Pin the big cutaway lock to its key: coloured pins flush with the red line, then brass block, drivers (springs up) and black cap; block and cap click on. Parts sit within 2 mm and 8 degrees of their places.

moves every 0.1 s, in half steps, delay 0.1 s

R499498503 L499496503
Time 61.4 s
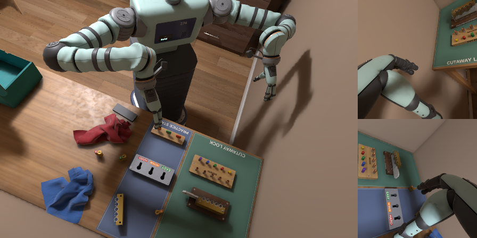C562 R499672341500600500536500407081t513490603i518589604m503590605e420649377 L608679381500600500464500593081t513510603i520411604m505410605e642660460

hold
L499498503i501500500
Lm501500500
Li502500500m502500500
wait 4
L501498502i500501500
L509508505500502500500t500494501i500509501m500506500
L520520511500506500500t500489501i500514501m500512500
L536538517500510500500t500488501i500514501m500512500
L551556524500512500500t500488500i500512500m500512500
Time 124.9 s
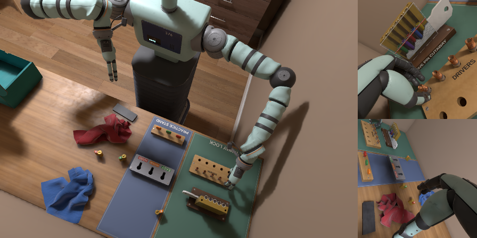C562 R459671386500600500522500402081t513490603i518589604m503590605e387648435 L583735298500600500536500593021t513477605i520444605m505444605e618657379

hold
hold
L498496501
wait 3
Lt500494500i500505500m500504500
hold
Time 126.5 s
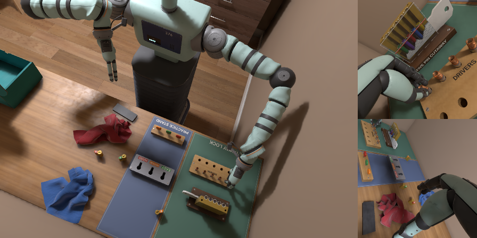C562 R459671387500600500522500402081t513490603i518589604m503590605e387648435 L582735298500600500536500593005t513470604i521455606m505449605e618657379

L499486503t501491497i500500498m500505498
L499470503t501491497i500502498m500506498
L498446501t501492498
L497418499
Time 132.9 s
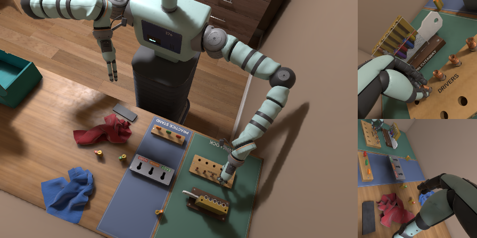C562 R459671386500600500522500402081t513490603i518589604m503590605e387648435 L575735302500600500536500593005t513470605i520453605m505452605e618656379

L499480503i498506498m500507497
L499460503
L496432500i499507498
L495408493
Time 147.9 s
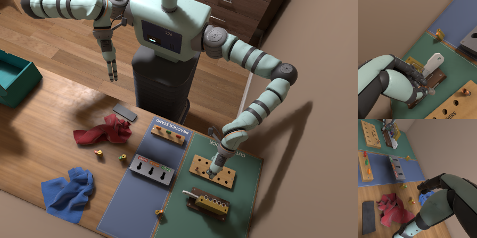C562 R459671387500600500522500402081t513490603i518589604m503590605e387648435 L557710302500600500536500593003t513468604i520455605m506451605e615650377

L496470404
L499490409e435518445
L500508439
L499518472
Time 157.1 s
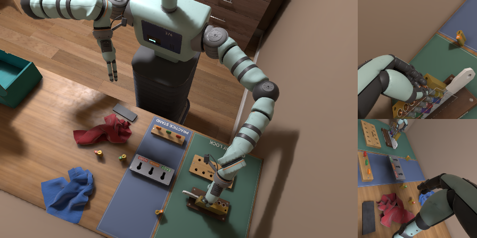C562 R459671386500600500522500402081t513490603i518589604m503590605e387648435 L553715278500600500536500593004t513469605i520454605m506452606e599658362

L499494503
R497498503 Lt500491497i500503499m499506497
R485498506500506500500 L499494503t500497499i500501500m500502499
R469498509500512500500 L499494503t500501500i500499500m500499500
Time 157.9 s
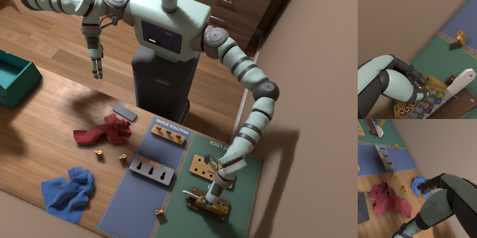C562 R445671389500600500503500400081t513490603i518589604m503590605e382648446 L553714278500600500536500593009t513472605i519452605m506450606e599657362

R406498518500536500500 L471478534t500510500i500489500m500490500
R406498518501536502500 L446490562500502500500t500514499i500485500m500486499
R406498518499536503500 L436496575500504500500t500517499i500482500m500484499
R407496517499534503500 L433496578t500518500i500482500m500483500
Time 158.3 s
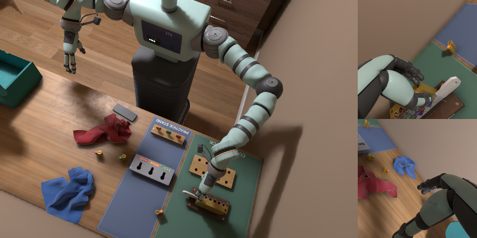C562 R424671392500600500476500403081t513490603i518589604m503590605e378647465 L544710287500600500537500593032t513483605i520439605m506438605e601654364

R407496517500534500500 L431496579500504500500t500514500i500487500m500487500
R407498516500536500500 L431498579e490484496
R409498517501536502500 L431498577503502501500
R416498516501532502500 L431498577503504501500
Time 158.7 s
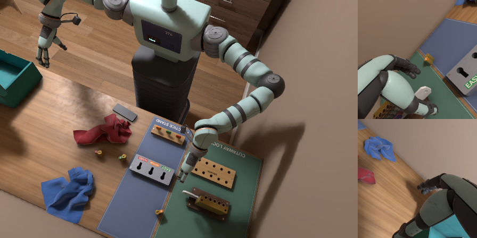C562 R403671396501600500451500413081t513490603i518589604m503590605e379644480 L529710305501600499539501592062t513498605i520423605m506423605e601651365

R437498511501524502500 L433498578
R462498507499516503500 L433498578500504500500
R482498503 L432498576
R496496502500502500500 L432498576501502502500
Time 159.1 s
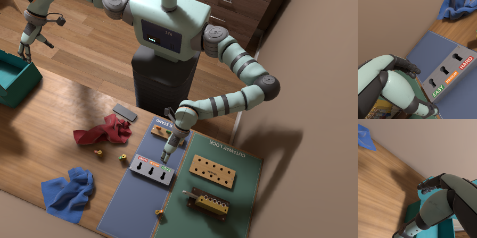C562 R390671398500600500437500422081t513490603i518589604m503590605e381642486 L512710324501600499542500591064t513499604i520423605m506423605e593650361

L433496578503504501500
L433496578
L433498578500504500500e428490478
L433498578
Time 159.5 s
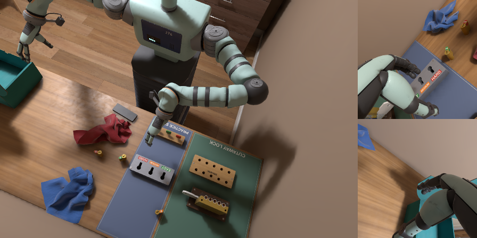C562 R390671398500600500437500422081t513490603i518589604m503590605e381642486 L498710339500600500543500590064t513499604i520423605m506423605e584649357

L432496576500502500500
L432498576501504502500
L435498577
L435498577500504500500
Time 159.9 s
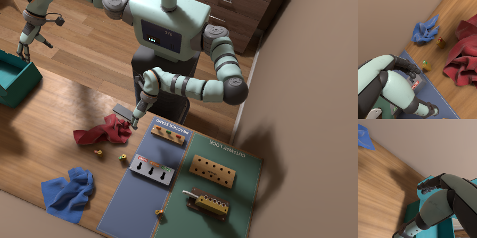C562 R390671398500600500437500422081t513490603i518589604m503590605e381642486 L481710358500600499546501589064t513499604i520423605m506423605e560646354

L435506577
L438518574503504501500
L446536562
L458552550
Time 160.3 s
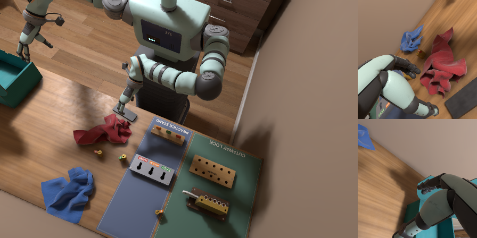C562 R390671398500600500437500422081t513490603i518589604m503590605e381642486 L468714373501600500548500588064t513499604i520423605m506423605e543646356

L474566535
L487570521
L495556509
L500538504
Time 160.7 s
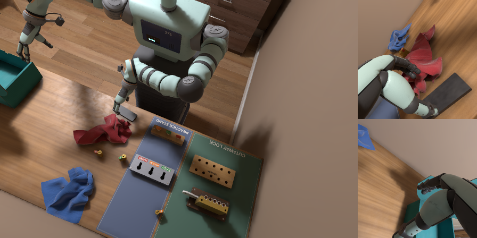C562 R390671398500600500437500422081t513490603i518589604m503590605e381642486 L462730379500600500548499588064t513499604i520423605m506423605e529657358

L503518503
hold
hold
hold
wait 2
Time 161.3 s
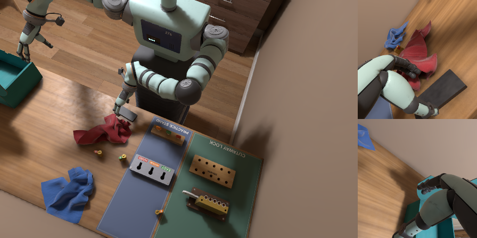C562 R390671398500600500437500422081t513490603i518589604m503590605e381642486 L462732379500600500548500588064t513499604i520423605m506423605e529659358

R504496500 L504498500
hold
R504496500 L504496500
hold
hold
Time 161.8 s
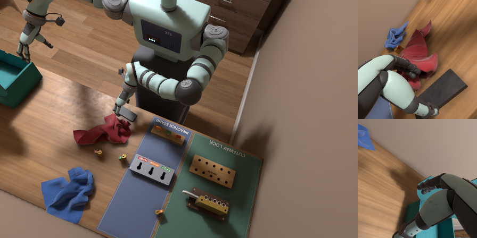C562 R390671398500600500437500422081t513490603i518589604m503590605e381642485 L463733379500600500548500588064t513499604i520423605m506423605e529659358

L505508502498504501500t500497500i500502500m499503500
L508522503t500494500i500504500m499505500
L507534501500502500500i500504500
L507542501t500498500i500501500m500501500
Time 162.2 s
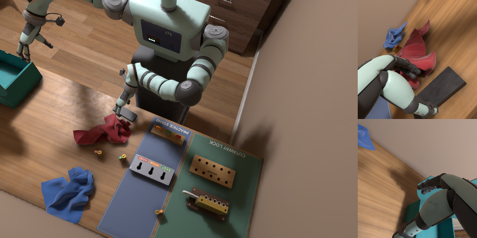C562 R390671398500600500437500422081t513490603i518589604m503590605e381642485 L463735379500600500550500587059t513497604i520425605m505425605e530662358

L505534502t500494500i500503500m500503500
L503520501t500499500i501500500m500501500
L501508502t500494500i500503500m500503500
Lt500501500i500501500m501500500
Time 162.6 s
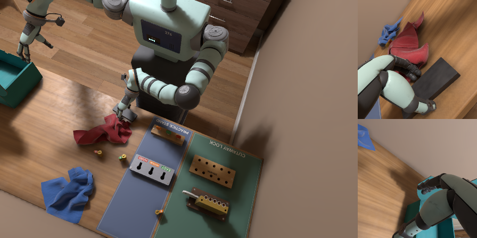C562 R390671397500600500437500422081t513490603i518589604m503590605e381642485 L464743379500600500550500587051t513492604i520428605m505428605e529668358

hold
Lm500499500
Lt500497500i500502500m500503500
Lt500495500i500505500m500505500
Lm500505500
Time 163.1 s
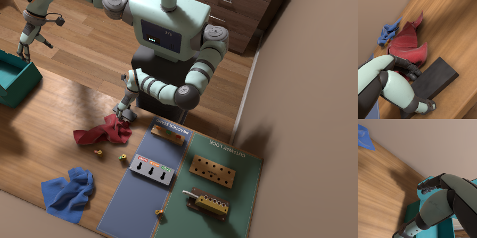C562 R390671398500600500437500422081t513490603i518589604m503590605e381642485 L463743379500600500550500587050t513492604i520429605m506429605e529668358

Lt500496500i500505500m500505500
Lt500496500i500505500m500505500
Lt500501500i500505500m500501500
Lt500494499i500503499m500503499
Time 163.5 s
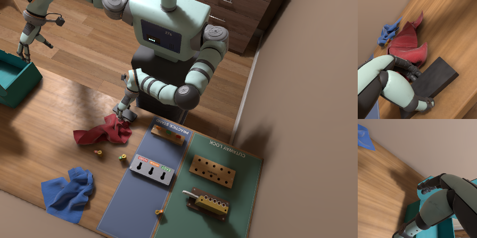C562 R390671398500600500437500422081t513490603i518589604m503590605e381642485 L463743379500600500550500587041t513488605i520434606m506434606e529668358

Lt501477495i499509498m499510497
Lt503463488i498516496m499517494
Lt504461485i498519495m499519493
L503494501t504461485i498521495m499521493
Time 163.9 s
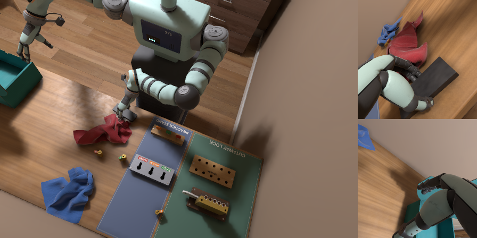C562 R390671398500600500437500422081t513490603i518589604m503590605e381642485 L463743379500600500550500587037t513486604i520436605m505436605e529668358

L503480501
L503462501
L504434498
L507410495
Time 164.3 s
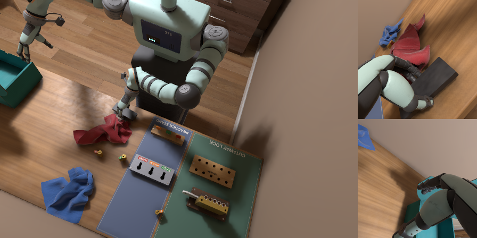C562 R390671398500600500437500422081t513490603i518589604m503590605e381642485 L464739379500600500550500587037t513486604i519436605m504436605e530665358

L516402487500498500500
L527404476500496500500
L543416458500496500500
L556434442499496498500
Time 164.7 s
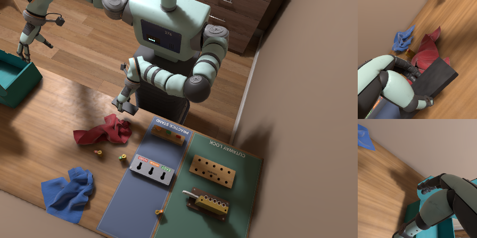C562 R390671398500600500437500422081t513490603i518589604m503590605e381642485 L467719376500600500549500587037t513486605i519436605m504437605e536650357

L564456431499496498500
L569474427500496500500
L573490426
L572496424500498500500
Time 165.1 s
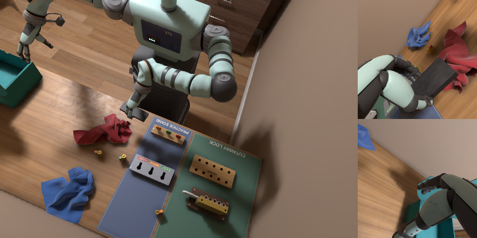C562 R391671397500600500437500422081t513490603i518589604m503590605e381642485 L482709359500600500546500589037t513486605i519436605m504437605e563645354

L572496424499496498500
L573498426499496498500
L575498425500496500500
L574496423
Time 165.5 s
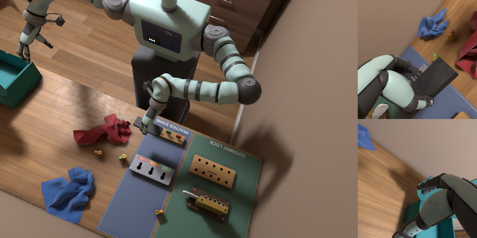C562 R391671397500600500437500422081t513490603i518589604m503590605e381642485 L496709344500600500544500590037t513486605i519436605m504437605e579647356

L572496424
L572498424499496498500
L571498427t503461484
L571496427498496501500e539500520
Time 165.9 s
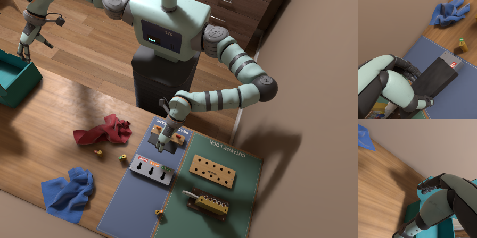C562 R391671397500600500437500422081t513490603i518589604m503590605e381642485 L514709324500600501542499591037t513486605i519436605m504437605e596650362

L572496424e529498518
L572496424
L573496426500496500500
L571498427
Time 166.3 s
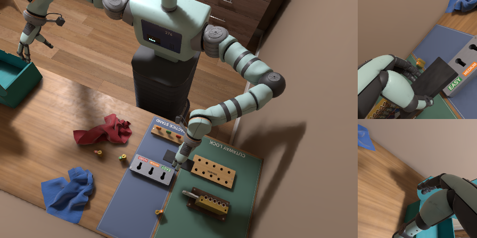C562 R391671397500600500437500422081t513490603i518589604m503590605e381642485 L527709309500600500541500591037t513485604i519436605m504436605e602650366

L571498427497496499500
L570496425
L570494425499498498500
L571496427500498500500
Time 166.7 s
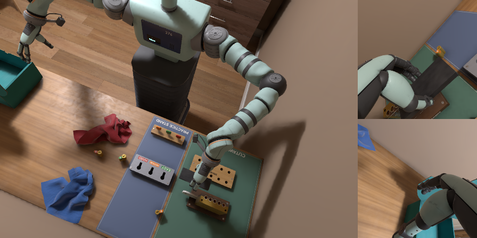C562 R391671397500600500437500422081t513490603i518589604m503590605e381642485 L543709292500600500538500592037t513485604i519436605m504436605e603652366

L567498428498496501500
L561504435
L541512459
L519520483
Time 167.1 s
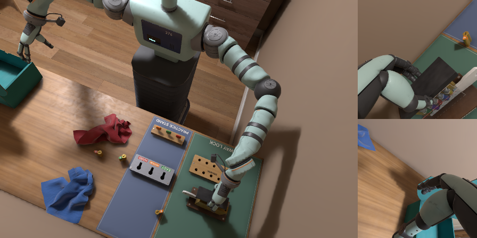C562 R391671397500600500437500422081t513490603i518589604m503590605e381642485 L560710274499600501536500593037t513485604i519436605m504436605e599658362

L505514496
hold
hold
hold
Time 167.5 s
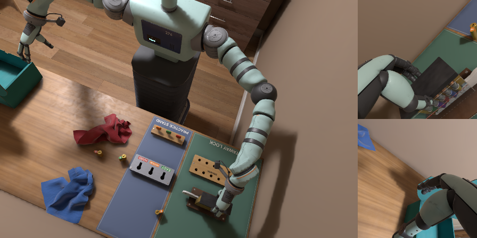C562 R391671397500600500437500422081t513490603i518589604m503590605e381642486 L561713273500600500536500593037t513485604i519436605m504436605e598659362

hold
hold
L500496504
L498496505t502461484
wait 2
